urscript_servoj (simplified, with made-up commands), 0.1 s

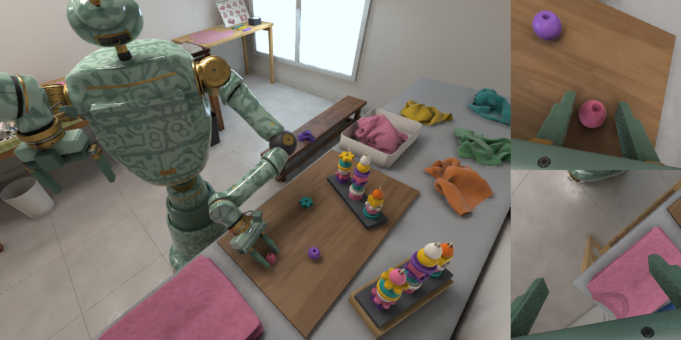R joints 127 32 -97 110 -98 110 -139, 398 -106 369, 0 0 -100, 0 100 0, 110. L joints 49 39 -74 101 44 -117 -35, 517 288 40, 54 52 -67, 70 -72 1, 45. Torso joints 344. Base. Camera 867 227 733, -72 10 -68, 22 97 -9
right: servoj([2.2120, 0.5499, -1.6868, 1.9113, -1.7164, 1.9253, -2.4278])
right: rq_move(0)
left: servoj([0.8562, 0.6726, -1.2910, 1.7674, 0.7682, -2.0355, -0.6144])
left: rq_move(152)
set_torso([0.344])
set_base([0.000, 0.000, 0.0000])

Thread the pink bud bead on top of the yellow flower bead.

left: servoj([0.8518, 0.6676, -1.3013, 1.7514, 0.7495, -2.0116, -0.6171])
set_base([0.000, 0.000, 0.0002])
